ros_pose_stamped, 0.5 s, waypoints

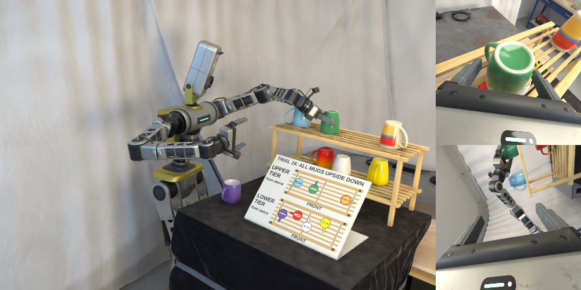R 458 -238 331, 21 96 16, -12 19 -98, 106. L 699 147 343, 74 45 -50, 52 -85 0, 102. Base. Camera 1241 -1745 784, -49 82 -29, 85 52 3
right_pose: {position: {x: 0.4584, y: -0.2381, z: 0.3315}, orientation: {x: -0.636, y: 0.117, z: -0.022, w: 0.762}}
right_gripper: {position: 0.1058}
left_pose: {position: {x: 0.6986, y: 0.1472, z: 0.3432}, orientation: {x: -0.833, y: -0.234, z: -0.483, w: 0.136}}
left_gripper: {position: 0.1021}
base: {forward: 0.0000, left: 0.0000, turn_left: 0.000}

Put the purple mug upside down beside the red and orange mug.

right_pose: {position: {x: 0.4582, y: -0.2373, z: 0.3320}, orientation: {x: -0.633, y: 0.114, z: -0.021, w: 0.766}}
left_pose: {position: {x: 0.6441, y: 0.1021, z: 0.3732}, orientation: {x: -0.833, y: -0.236, z: -0.482, w: 0.135}}
